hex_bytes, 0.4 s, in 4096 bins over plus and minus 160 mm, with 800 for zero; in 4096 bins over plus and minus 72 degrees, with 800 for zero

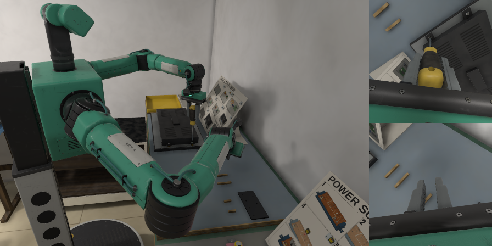R 209 546 829, 36 70 62, 86 0 -51, 18. L 53 486 1062, 1 100 0, -83 1 56, 32. Base. Camera 684, 1 45 89, 100 -3 0

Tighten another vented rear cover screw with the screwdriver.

800800800800800800D617F380B8027FC800D7FFFF800800800
